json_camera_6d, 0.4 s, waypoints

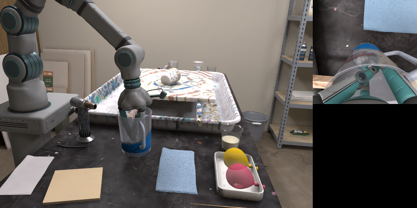R -62 111 944, 11 95 30, -53 31 -79, 34, tips 0 34 160, 16 16 188, -20 11 188. Camera 486, 1 -94 -33
{"arm": {"position": [-0.062, 0.111, 0.944], "rotation": [0.838, 0.070, -0.542, -0.534, 0.308, -0.787], "gripper": 0.034, "thumb": [0.000, 0.034, 0.160], "index": [0.016, 0.016, 0.188], "middle": [-0.020, 0.011, 0.188]}}

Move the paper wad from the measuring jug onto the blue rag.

{"arm": {"position": [-0.069, 0.086, 0.938], "rotation": [0.791, 0.159, -0.591, -0.610, 0.275, -0.743], "gripper": 0.040, "thumb": [0.000, 0.036, 0.158], "index": [0.021, 0.017, 0.190], "middle": [-0.023, 0.013, 0.189]}}
